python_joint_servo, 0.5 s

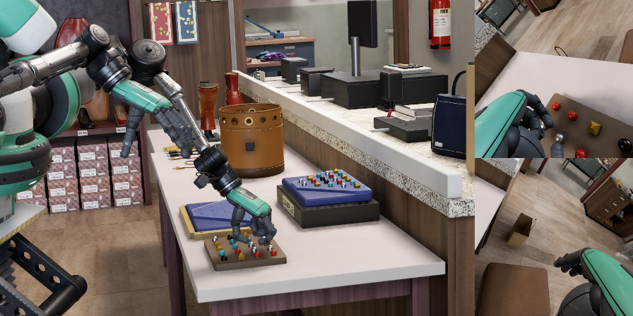R joints 119 58 -85 134 -101 90 -104, 409 -126 329, 0 0 -100, 100 0 0, 96, tips 15 -12 123, 21 106 124, 4 106 125, -13 107 122, -28 104 102. L joints -61 130 32 107 41 -26 80, 523 236 30, -1 -1 -100, -98 21 1, 12, tips 18 -28 106, 18 -66 107, 6 -43 74, -10 -40 66, -21 -39 60. Torso joints 238. Camera 790 -1491 590, -16 97 -20, 99 16 -6
right.servo_j([2.085, 1.007, -1.487, 2.341, -1.768, 1.568, -1.814])
right.gripper.move(0.096)
right.move_thumb(0.015, -0.012, 0.123)
right.move_index(0.021, 0.106, 0.124)
right.move_middle(0.004, 0.106, 0.125)
right.move_ring(-0.013, 0.107, 0.122)
right.move_little(-0.028, 0.104, 0.102)
left.servo_j([-1.056, 2.266, 0.561, 1.866, 0.719, -0.450, 1.397])
left.gripper.move(0.012)
left.move_thumb(0.018, -0.028, 0.106)
left.move_index(0.018, -0.066, 0.107)
left.move_middle(0.006, -0.043, 0.074)
left.move_ring(-0.010, -0.040, 0.066)
left.move_little(-0.021, -0.039, 0.060)
torso.move(0.238)

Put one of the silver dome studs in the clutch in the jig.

left.servo_j([-1.089, 2.282, 0.564, 1.842, 0.674, -0.432, 1.440])
left.move_ring(-0.010, -0.040, 0.067)
left.move_little(-0.022, -0.039, 0.060)
